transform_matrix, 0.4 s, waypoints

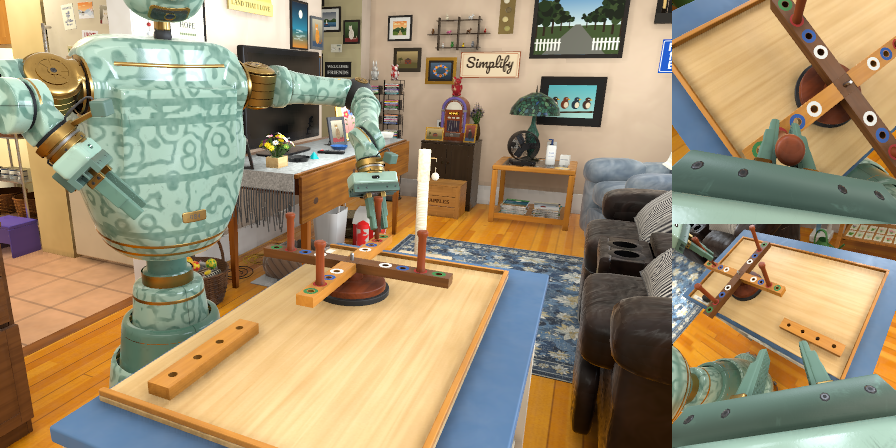R 397 -241 1033, 34 58 -74, 87 -50 0, 42. L 429 314 902, 41 -23 -88, -48 -88 0, 15. Base. Camera 1180 -584 1230, -68 68 -27, 71 71 1
right matrix: 0.370 0.865 0.338 0.397 0.642 -0.501 0.580 -0.241 0.672 0.003 -0.741 1.033; gripper: 0.042
left matrix: 0.776 -0.478 0.411 0.429 -0.421 -0.878 -0.227 0.314 0.470 0.003 -0.883 0.902; gripper: 0.015
base: 0.000 0.000 0.000

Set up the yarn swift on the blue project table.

right matrix: 0.370 0.865 0.338 0.397 0.642 -0.501 0.581 -0.241 0.672 0.002 -0.740 1.032
left matrix: 0.775 -0.480 0.412 0.429 -0.418 -0.877 -0.235 0.314 0.474 0.010 -0.881 0.896; gripper: 0.000
